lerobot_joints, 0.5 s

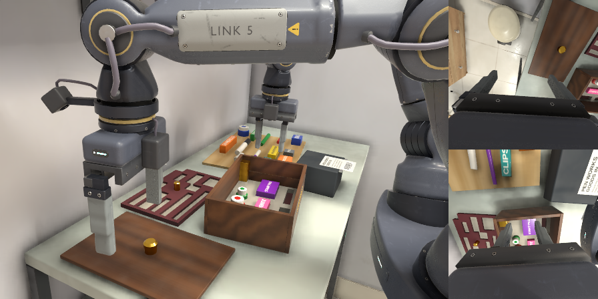R joints -20 26 1 96 -22 67 124, 451 -108 127, 1 -1 -100, -100 5 -1, 48. L joints 4 36 -12 54 -13 86 -13, 562 378 177, 0 0 -100, 0 -100 0, 110. Torso joints 369. Base. Camera 361 717 416, 23 -91 -35, -96 -26 5
{"right_j1.pos": -20.3, "right_j2.pos": 26.5, "right_j3.pos": 1.2, "right_j4.pos": 95.5, "right_j5.pos": -21.5, "right_j6.pos": 66.9, "right_j7.pos": 124.4, "right_grip.pos": 44, "left_j1.pos": 3.9, "left_j2.pos": 35.7, "left_j3.pos": -11.9, "left_j4.pos": 54.3, "left_j5.pos": -12.6, "left_j6.pos": 85.9, "left_j7.pos": -13.0, "left_grip.pos": 100, "t1.pos": 369.2, "forward.pos": 0.0, "left.pos": 0.0, "turn_left.pos": 0.0}

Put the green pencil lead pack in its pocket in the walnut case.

{"right_j1.pos": -6.9, "right_j2.pos": 23.7, "right_j3.pos": -3.4, "right_j4.pos": 90.4, "right_j5.pos": -20.4, "right_j6.pos": 68.3, "right_j7.pos": 105.3, "right_grip.pos": 22, "left_j1.pos": 3.9, "left_j2.pos": 35.7, "left_j3.pos": -11.9, "left_j4.pos": 54.4, "left_j5.pos": -12.6, "left_j6.pos": 85.9, "left_j7.pos": -13.0, "left_grip.pos": 100, "t1.pos": 369.2, "forward.pos": -0.2, "left.pos": 0.1, "turn_left.pos": 0.0}
